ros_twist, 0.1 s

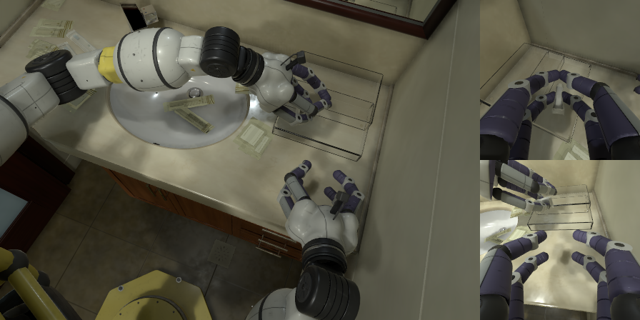R 726 -127 909, 73 44 -52, 46 -88 -11, 59, tips 29 -42 234, 29 42 234, -29 42 234, -29 -42 234. L 901 17 924, 55 -57 -61, -72 -69 0, 0, tips 29 8 236, 29 -12 237, -29 -17 235, -29 11 236. Camera 363 -166 1682, 31 27 -91, 68 -73 2

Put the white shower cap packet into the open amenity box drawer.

right_twist: {linear: {x: 0.000, y: 0.000, z: 0.000}, angular: {x: 0.00, y: 0.00, z: 0.00}}
right_gripper: {position: 0.059}
right_thumb: {thumb_x: 0.000, thumb_y: 0.000, thumb_z: 0.000}
right_index: {index_x: 0.000, index_y: 0.000, index_z: 0.000}
right_middle: {middle_x: 0.000, middle_y: 0.000, middle_z: 0.000}
right_ring: {ring_x: 0.000, ring_y: 0.000, ring_z: 0.000}
left_twist: {linear: {x: 0.019, y: -0.006, z: -0.096}, angular: {x: 0.00, y: 0.00, z: -0.04}}
left_gripper: {position: 0.000}
left_thumb: {thumb_x: 0.000, thumb_y: 0.000, thumb_z: 0.000}
left_index: {index_x: 0.000, index_y: 0.000, index_z: 0.000}
left_middle: {middle_x: 0.000, middle_y: 0.000, middle_z: 0.000}
left_ring: {ring_x: 0.000, ring_y: 0.000, ring_z: 0.000}
